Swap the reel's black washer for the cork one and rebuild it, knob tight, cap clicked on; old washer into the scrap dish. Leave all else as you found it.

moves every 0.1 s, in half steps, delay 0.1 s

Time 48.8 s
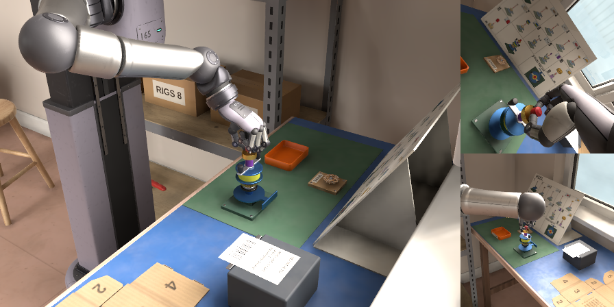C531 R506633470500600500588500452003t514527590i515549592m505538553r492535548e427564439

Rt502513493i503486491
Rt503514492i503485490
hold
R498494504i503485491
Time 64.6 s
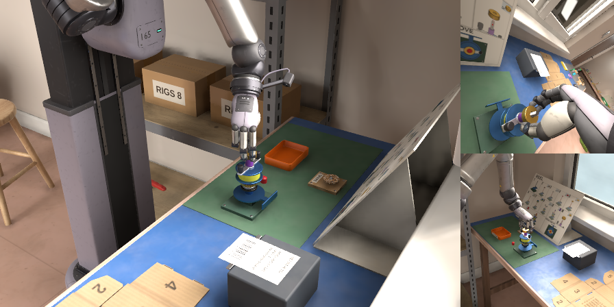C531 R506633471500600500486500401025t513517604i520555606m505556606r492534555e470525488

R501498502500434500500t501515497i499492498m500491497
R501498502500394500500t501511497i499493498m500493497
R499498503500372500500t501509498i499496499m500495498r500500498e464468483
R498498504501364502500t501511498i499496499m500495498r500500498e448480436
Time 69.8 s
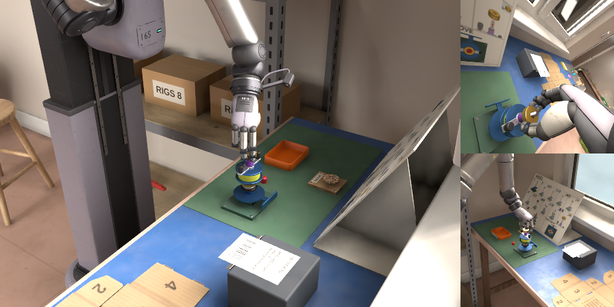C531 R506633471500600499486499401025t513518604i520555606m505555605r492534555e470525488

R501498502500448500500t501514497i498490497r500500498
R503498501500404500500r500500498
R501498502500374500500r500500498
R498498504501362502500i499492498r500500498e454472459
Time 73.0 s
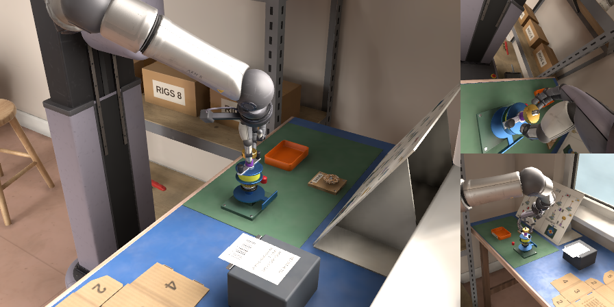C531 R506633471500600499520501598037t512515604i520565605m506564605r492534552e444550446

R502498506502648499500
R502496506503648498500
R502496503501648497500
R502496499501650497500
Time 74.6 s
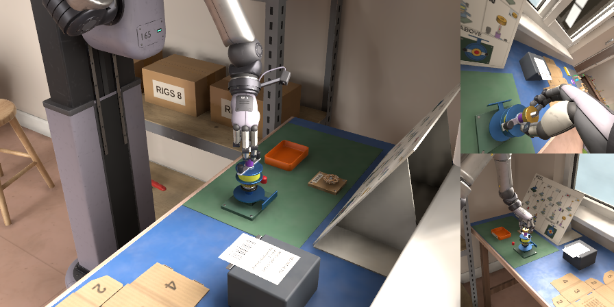C531 R506632471500600499491499400028t512517605i520557606m506558606r492534555e470524490

Rt501504499i500498499m500499499
Rt501510498i499496498m500497498r500500499
Rt501515497i499494498m499495497r500500498
R499500503500470500500t501516496i498491498m499492497
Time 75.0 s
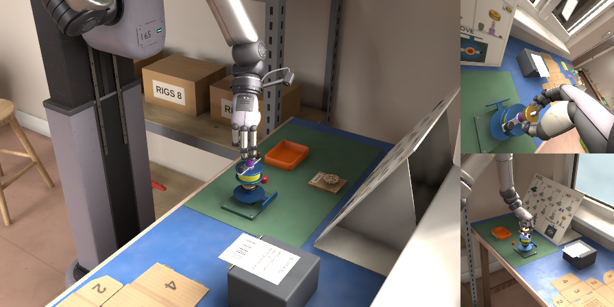C531 R506632471500600500486500401025t513519604i520556605m506557605r492534555e470525489

R501498502499426498500r500500497
R501498502499388498500
R498498504499370503500r500500498e463470475
R498498504501364504500r500500498
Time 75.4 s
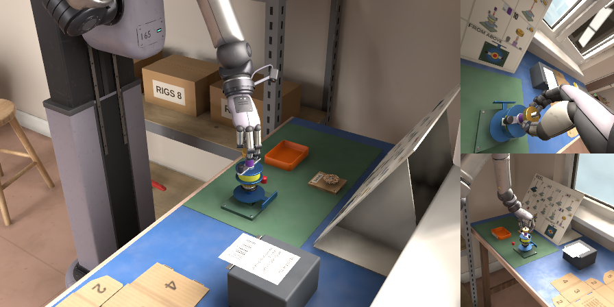C531 R507632471501600499527499404023t513519604i519554605m505556605r492534552e469522491

R498500504502360503500r500500498
R498498504503354501500
R498498504502352499500t500516496r500500498
R498498504501350497500
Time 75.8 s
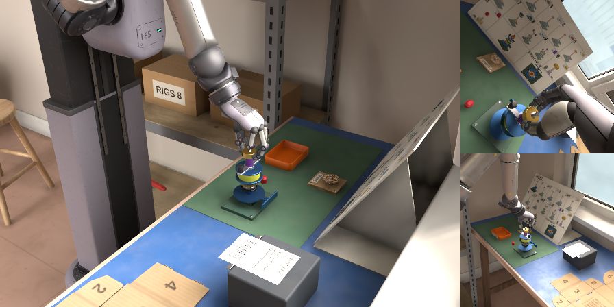C531 R507632471499600501587501451023t513520604i519555606m505555605r492534550e459520477

R498498504499350498500
R497498502499350498500r500501499
R497498499496350498500e417610397
R498498494496352498500
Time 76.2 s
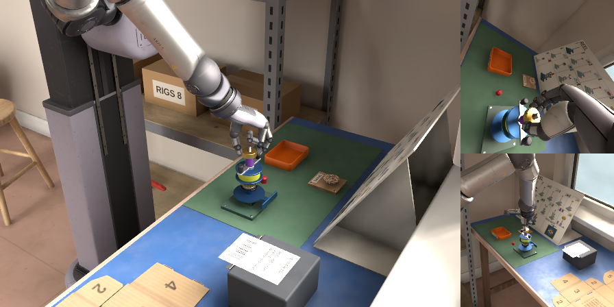C531 R506632472499600501594500533022t512519604i519552605m505555605r492534548e442529454

R500498493498352497500i500496498r500501499
R501498494499352498500
R502498496502352499500
R503498498503352501500t498514496i499493498r499501499
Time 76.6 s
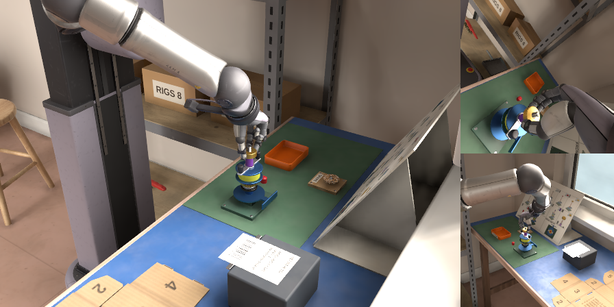C531 R506632471500600499539501592022t514521604i520555605m505556605r492535547e437546445

R504498499503352501500
R504498502501350502500
R505498504501350502500
R506498505501350502500
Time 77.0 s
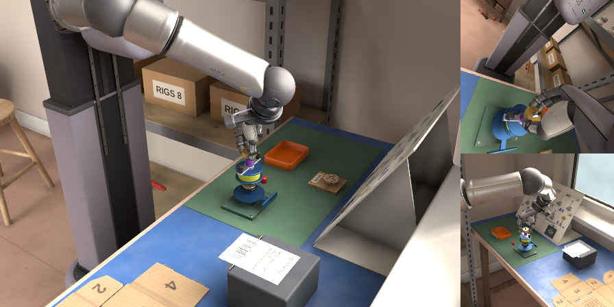C531 R505632471500600499458501591022t513522604i520555605m505558605r491536546e452553449

R505498507501352502500
R505498507501394502500t499507499i499496499m500495499
R503498508500480500500t500501500i500499500m500499500
R503498508500564500500t500499500i500502500m500502500
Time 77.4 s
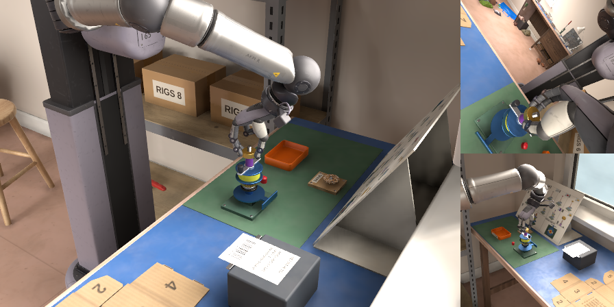C531 R506632470500600500409500541023t513521604i520554605m505557605r491536546e464554457

R502498506499618498500t500498500i500503500m500503500
R502498506500640500500t500497500i500504500m500504500
R503498505500646500500t500495500i500507500m500506500r500499502
R502498503502648499500t500496500i500507500m500504500r501498505e403482448
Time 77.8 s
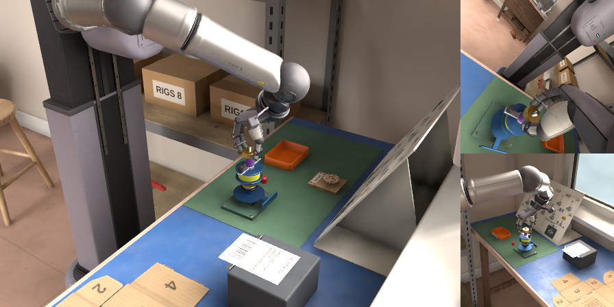C531 R506632471500600499448501585029t512518604i521559605m505561605r491536546e458553453

R499498503502648499500i499505500r501498506
R499496503502650499500i499502500r501498505
R501496504502650499500m501500500r500500504
R502496506502648499500r500500503
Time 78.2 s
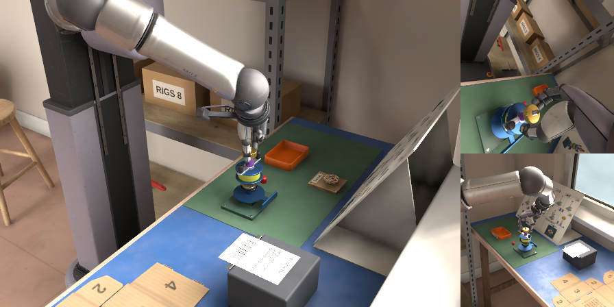C531 R506632471500600499529501596037t512515604i520564605m505564605r492533553e443549445

R502496506502648499500
R502496506503648498500
R501496502501650497500r500500501
R501496497499650498500
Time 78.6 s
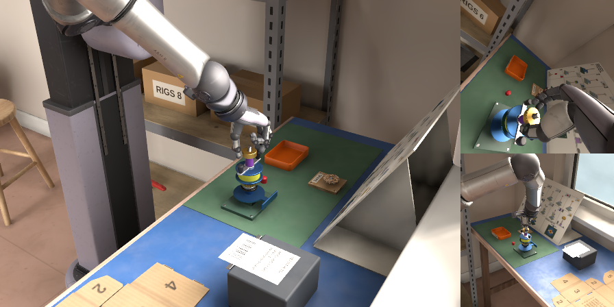C531 R506632472499600501590501544037t512515604i520564605m506564605r492534555e437536449

R499498491496650498500e610416638
R498498490494648499500e611442650
R496500491494646499500e606464660
R498500497494642499500e597482669
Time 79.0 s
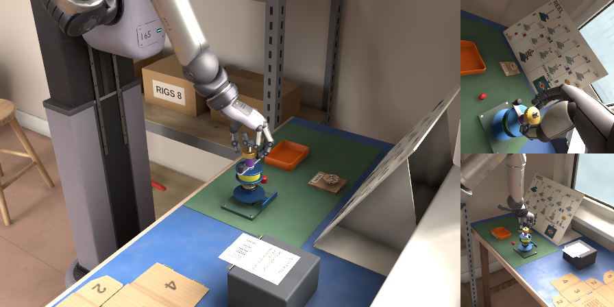C531 R506632471499600501592501462037t512515604i520564605m506564605r492534556e453521469

R500498500496632498500e577498646
R503498505498622497500t500501500i500498500m500498500e550512580
R503500505501624497500t500505500i500495500m500495500e533526523
R499502506502632499500
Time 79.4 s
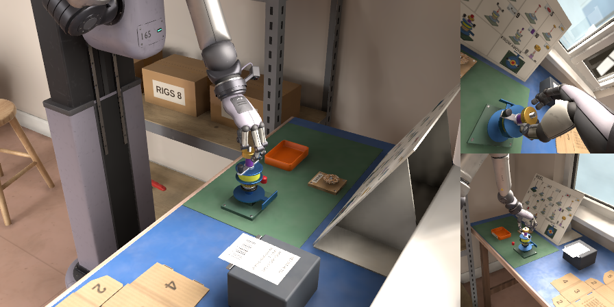C531 R507632470501600499543498410036t512515604i520564605m506563605r492534556e466519491

R494504509504610502500t501500500i500495500m500495500
Rt501499500i500495500m500495500
R496502508502532503500t501499500i500495500m500495500
R498500504i500495500m500497500
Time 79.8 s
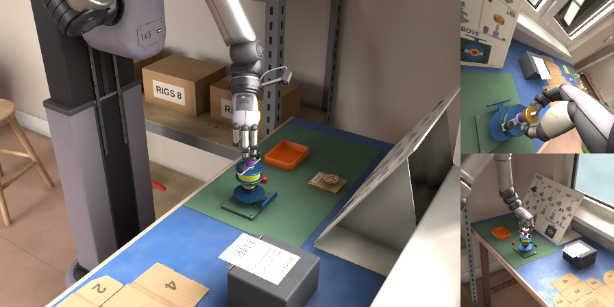C531 R506632471500600499489499401029t513516604i520557605m506558606r492534556e470524490

Rt500504500i500499500m500498499
Rt501509499i499497499m499496498r500500498
Rt501514497i499494498m499493497
R499500503502488499500t501514497i499493498m499492497r500500497
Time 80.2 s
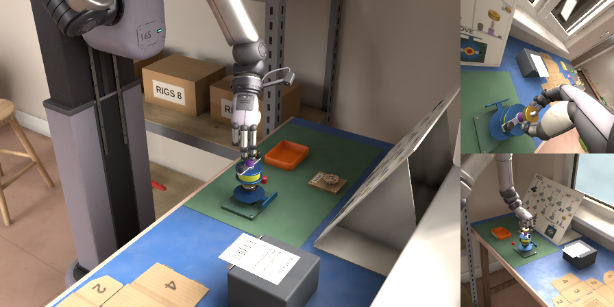C531 R506632471500600499486499401025t513519604i520556605m505557605r492534555e470525490

R501498502500448500500t501514497i499491498m500490497
R501498502500404500500r500500498
R499498503500376500500r500500498
R498498504501366502500t500515496i499493498m500492497r500500498e455474453
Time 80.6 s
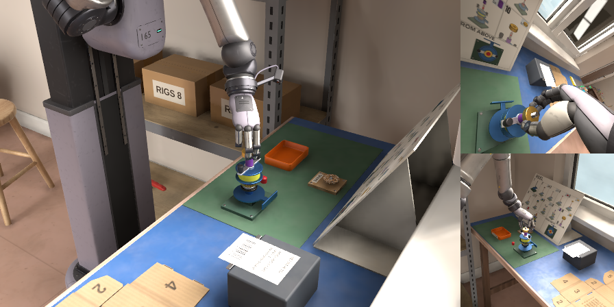C531 R507632471500600499518499402023t513519604i520554605m505555605r492534552e469522491

R496500505502362503500t500516496i499494498m500493498r500500498
R497500507501356502500
R497498507500352500500r500500498
R497498507502350499500
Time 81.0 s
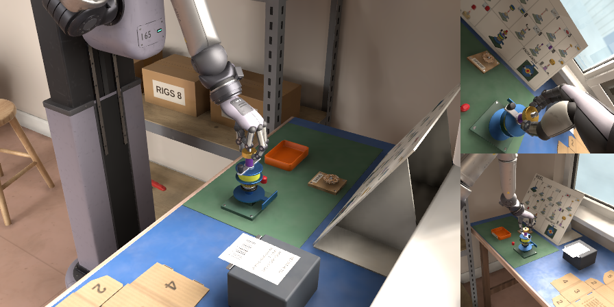C531 R507632471499600500582500442023t513519604i519554605m506555606r492534550e461519480

R498498504500350500500
R497498502499350498500m499492496r500501499
R498498501497350499500e406602385
R496500498496352498500
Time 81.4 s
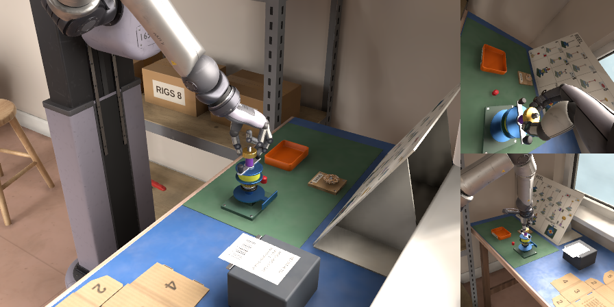C531 R507632472499600501597500523023t511519604i519553605m505555605r492534548e444527457

R497498495497352499500e471608437
R498498494499352498500t502516496i500496499m500494498r500501499
R499498496500352500500
R501498497503352501500
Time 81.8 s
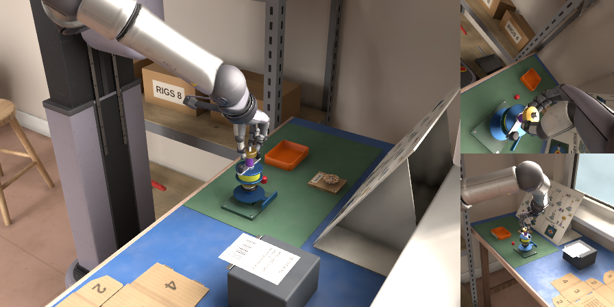C531 R506632472499600498548502588023t514520604i520555605m505555605r492535548e437544445

R502498499503352501500t499514496i499492498m500492497
R503498501503352501500
R504498502501352502500
R502498503501350502500
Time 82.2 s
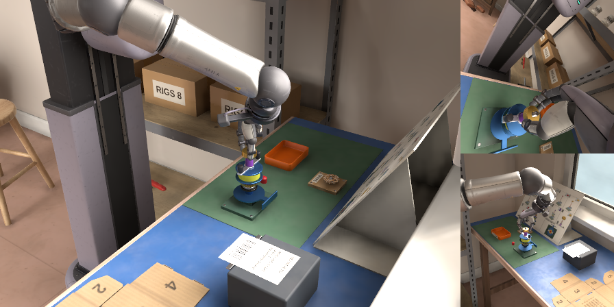C531 R506632471500600499468501595022t514521604i520556605m504557606r492536547e450552448

R503498505499350503500t499512497m501490496
R503498505499360503500t499510498i499493498m500492497
R503498505498436501500t500504499i500498499m500497499
R503498505500526500500t500500499i500501500m499501500
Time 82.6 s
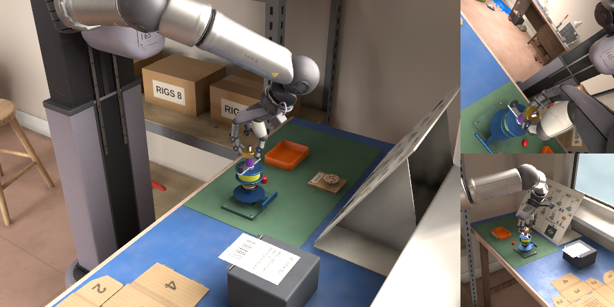C531 R506632471500600500410500543023t513520604i520555605m505556605r492536547e463554457

R502498503500598500500t500499500i500503500m500503500
R502498503500632500500t500498500i500503500m500504500e433500449
R499498503500644500500t500496500i500504500m500504500
R501498504502648499500t500495500i499507500m500505500r500499503
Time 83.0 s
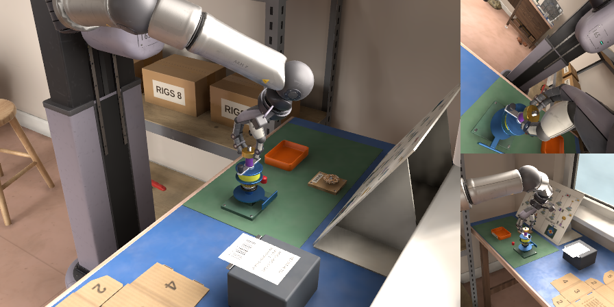C531 R506632471500600499440501580028t513519604i521559605m504560605r492536547e460554454

R499496503502648499500t499497500i499505500r500499504
R499496503502648499500m501502500r500500505
R499496503502648499500r500499505
R501498504502648499500r500499504
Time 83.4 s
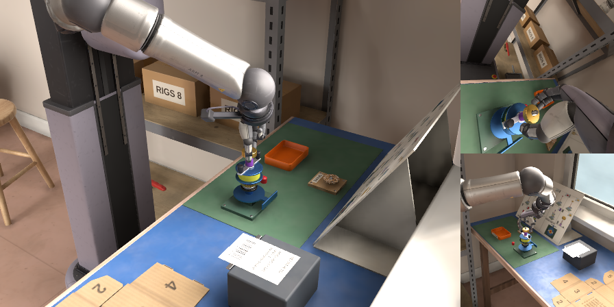C531 R506632471500600499518501598036t513515604i520564605m505564605r492535552e444550446

R502498506502648499500r500499503
R502496506502648499500
R502496503501650497500
R502496499501650497500
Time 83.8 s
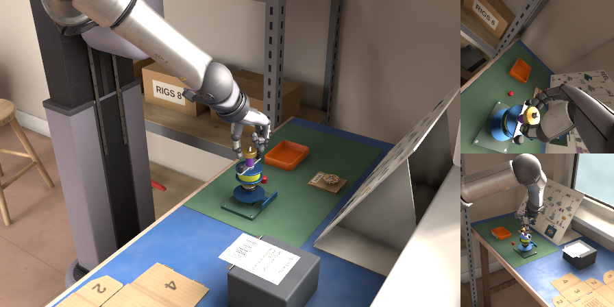C531 R506632472498600500585501553037t513515604i520564605m505564605r492534555e436538447

R501496494498650497500e602406629
R499496491496650498500
R496498491494648499500
R495500493496646501500
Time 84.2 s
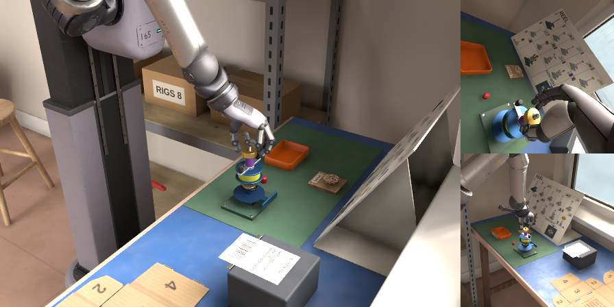C531 R507632472499600502596501472037t513515604i520564605m505564605r492534555e451522466

R499500498496636501500e588490665
R501500502496624498500e563506615
R503500505498618497500t500504501i500495500m500495500e539520546
R501502504501624497500
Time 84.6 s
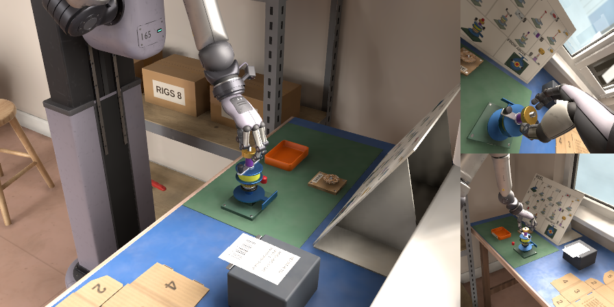C531 R506631470500600499550499414036t513515604i520564605m505564605r492534555e465518491

R497502507503624501500t500504500i500495500m500495500
R494502509504592502500t501500500i500495500m500494500
R497502509504552502500i500495500m500495500
Ri500495500m500494500
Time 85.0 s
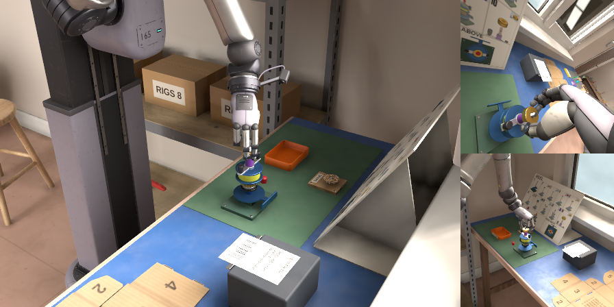C531 R506632471500600499492499400028t512517605i520558605m505557606r492534555e470523491

Rt500499500m500499500
R499500506500502500500t500508499i500497499m500496498
Rt501514497i499495498m500494497r500500498
Rt501517496i499492497m499491496
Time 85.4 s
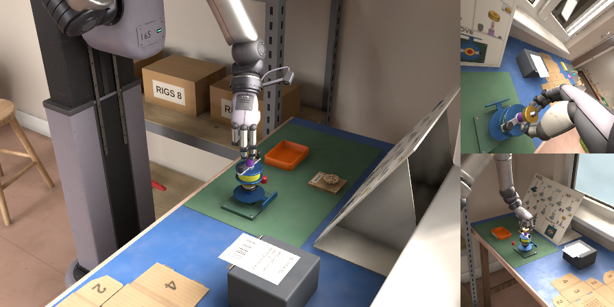C531 R506632471500600499486499401025t513519605i520556606m505556606r492534555e470524490

R501498504500476500500r500500497
R501498502500434500500i498491498m499490497
R501498502500396500500t501514497i498491498r500500498
R499498503501374502500r500500498e465470481
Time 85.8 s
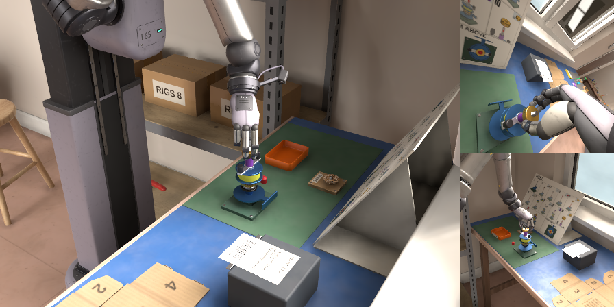C531 R506632471500600499506499400022t513520604i520555605m504555605r492534552e470523491

R498498504501366502500t501516496m501492497r500500498e449478430
R499498506501362502500
R499498506501360502500i499493498r500500498
R497498507500358500500
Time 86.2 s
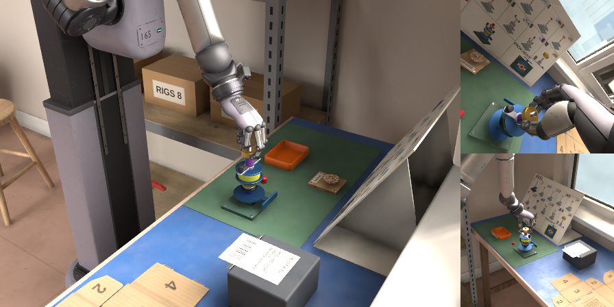C531 R507632471500600500572500431023t513519605i520554605m505554606r492534550e463519484

R497498507500358500500
R497498507500358500500t500516496r500501498
R498498504499358498500
R497498502499358498500
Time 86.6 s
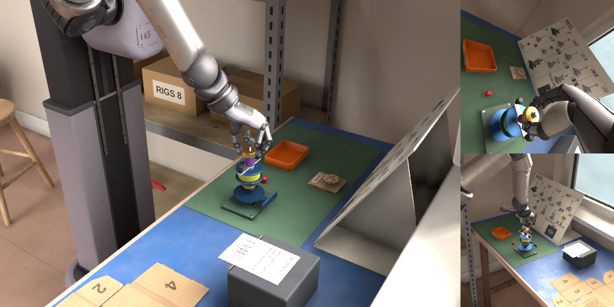C531 R507632471499600501600501503023t511519604i520554605m505555606r492534548e448523462

R497498499497358499500e433610410
R498498497497358499500t504517496i500495499r499501499
R498498497499358498500
R498498497502360499500
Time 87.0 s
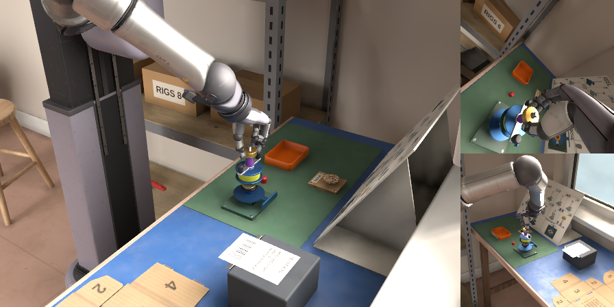C531 R506632472499600499567501574023t512519605i520554605m505554605r491535547e436540447

R499498498502358499500
R498496501501356502500i498492498
R498496501501354502500
R500494500501352502500
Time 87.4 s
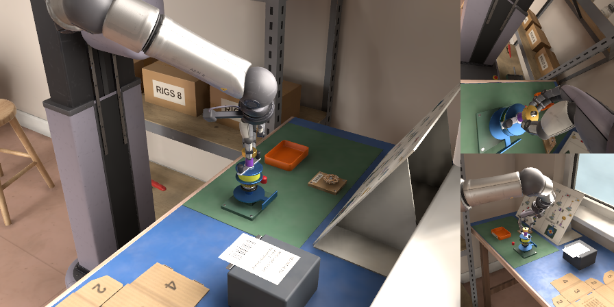C531 R506632471500600499494501600022t514521604i521555606m505556606r491536546e445551446

R501494502501350502500
R501492502499350503500
R501492502498372501500
R502490503498416501500
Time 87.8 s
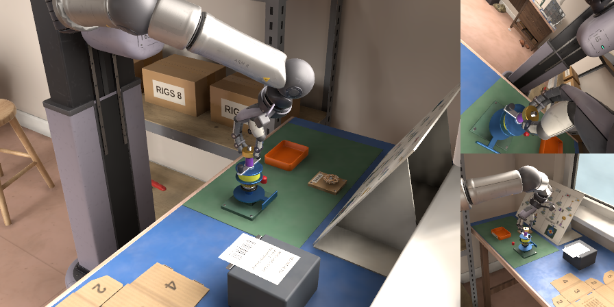C531 R506631471500600500422500562022t513521604i520555606m505556606r491536546e460554454

R499490503
R499492503
R499494503500496500500
hold
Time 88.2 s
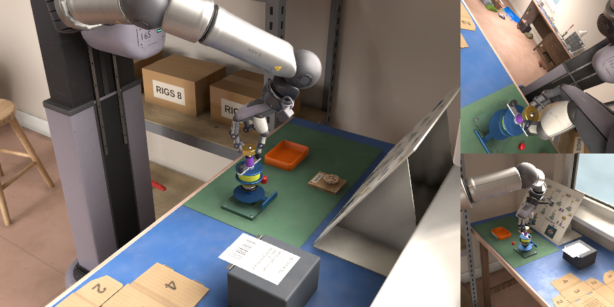C531 R506630471500600500408500540022t513521604i520555606m505556606r491536546e464553458

hold
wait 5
R501484504t501513496i499491497
R501470504500502500500t501512497i499492497
R500458507500512500500
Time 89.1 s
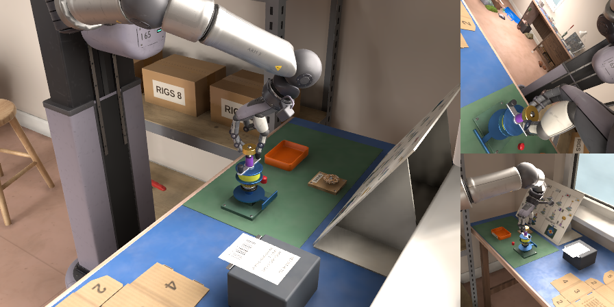C531 R506630471500600500408500540022t513520604i520555606m505556606r491536546e464552458

R500458510500524500500t501512497i498493498m499492497
R498472518500536500500
R496490529500544500500t501512497i499494498m500493497
R495506535500548500500
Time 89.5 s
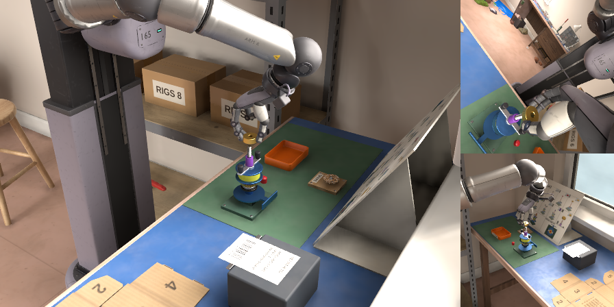C531 R506624472500600500413500549023t513520604i520555605m505555606r491536546e462549457

R495516535500548500500
R494524533500548500500
R496528532500550500500
R496530532500550500500
